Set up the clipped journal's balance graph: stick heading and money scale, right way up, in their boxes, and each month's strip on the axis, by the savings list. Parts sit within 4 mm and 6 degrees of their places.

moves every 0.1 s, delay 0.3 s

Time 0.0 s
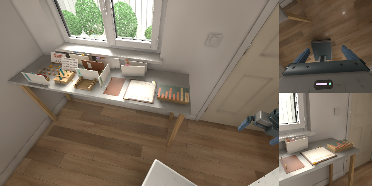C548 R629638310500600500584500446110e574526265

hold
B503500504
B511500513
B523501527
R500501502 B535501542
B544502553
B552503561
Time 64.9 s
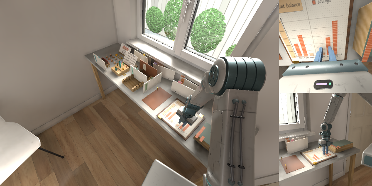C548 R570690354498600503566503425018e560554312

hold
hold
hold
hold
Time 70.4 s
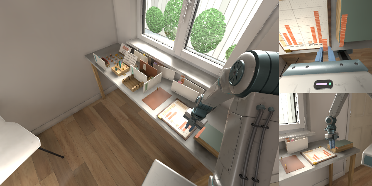C548 R572679340490599490567499425014e564544302

R478512526496500506500
R482512521498500503500
R488509514
R494504506
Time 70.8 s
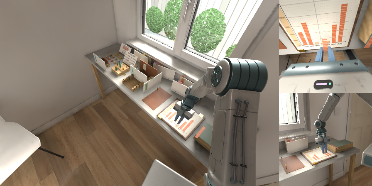C548 R560684354479596480566499425014e563555313

hold
hold
hold
hold
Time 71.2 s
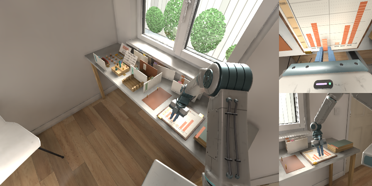C548 R556687359477595479566499425014e561562318

R501504500501500499500
R500508499502500499500
R500509499
R500507499
R500504500
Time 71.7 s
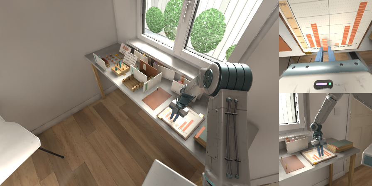C548 R556688359478595480566499425014e561562318

hold
hold
hold
hold
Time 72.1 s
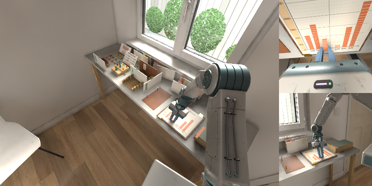C548 R556691359478596481566500425014e561563319

R500500500500500499504
hold
R500500500500500500500
hold
R500498500503500498500
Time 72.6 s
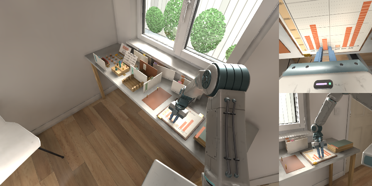C548 R555691359479596481566500425018e561563319

R500496500507500493500
R505496500509500488500
R514498501509499485500
R516502502507499486500
